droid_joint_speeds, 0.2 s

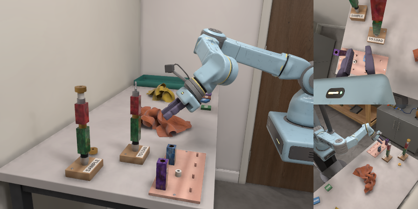R joints 8 74 84 113 79 -93 123, 551 357 165, 72 27 -64, 34 -94 -1, 30. Torso joints 524. Base. Camera 420 1055 399, 21 -93 -29, -97 -23 3

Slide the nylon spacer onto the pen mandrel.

[-0.10, 0.38, -0.13, 0.24, -0.53, 0.15, -0.17, 0.59, 0.005, 0.000, 0.000, 0.00]
